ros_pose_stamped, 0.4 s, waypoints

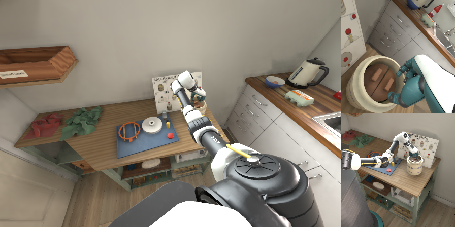R 499 -539 997, -4 1 -100, -27 -96 0, 26, tips 16 18 124, 15 75 126, 6 44 74, -10 41 66, -21 39 60. Base. Head -32 46. Camera 62 -48 1535, 59 -36 -72, -53 -85 0
pose: {position: {x: 0.4995, y: -0.5389, z: 0.9969}, orientation: {x: -0.990, y: 0.136, z: 0.019, w: 0.001}}
gripper: {position: 0.0263}
thumb: {thumb_x: 0.0157, thumb_y: 0.0182, thumb_z: 0.1243}
index: {index_x: 0.0153, index_y: 0.0753, index_z: 0.1255}
middle: {middle_x: 0.0063, middle_y: 0.0437, middle_z: 0.0741}
ring: {ring_x: -0.0099, ring_y: 0.0407, ring_z: 0.0657}
little: {little_x: -0.0213, little_y: 0.0388, little_z: 0.0597}
base: {forward: 0.0000, left: 0.0000, turn_left: 0.000}
head: {pan: -0.557, tilt: 0.804}

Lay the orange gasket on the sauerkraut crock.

pose: {position: {x: 0.5251, y: -0.4861, z: 1.0163}, orientation: {x: -0.993, y: -0.121, z: 0.015, w: -0.005}}
gripper: {position: 0.0210}
thumb: {thumb_x: 0.0147, thumb_y: 0.0191, thumb_z: 0.1239}
index: {index_x: 0.0148, index_y: 0.0742, index_z: 0.1251}
middle: {middle_x: 0.0060, middle_y: 0.0436, middle_z: 0.0746}
ring: {ring_x: -0.0099, ring_y: 0.0404, ring_z: 0.0659}
little: {little_x: -0.0215, little_y: 0.0388, little_z: 0.0598}
base: {forward: 0.0000, left: -0.0001, turn_left: -0.001}
